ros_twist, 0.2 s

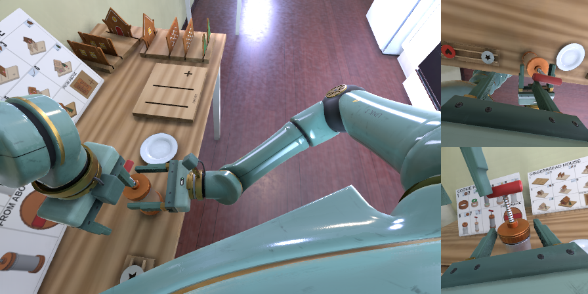R 341 85 127, 35 94 -2, 94 -35 1, 78. L 279 108 212, 0 0 -100, 82 -57 0, 78. Base. Camera 103 -25 588, 49 -20 -85, -37 -93 0

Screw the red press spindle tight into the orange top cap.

right_twist: {linear: {x: 0.001, y: 0.000, z: -0.003}, angular: {x: 0.00, y: 0.00, z: 0.00}}
right_gripper: {position: 0.082}
left_twist: {linear: {x: 0.104, y: -0.044, z: 0.056}, angular: {x: 0.00, y: 0.00, z: 0.00}}
left_gripper: {position: 0.081}
cmd_vel: {linear: {x: 0.000, y: 0.000}, angular: {z: 0.00}}
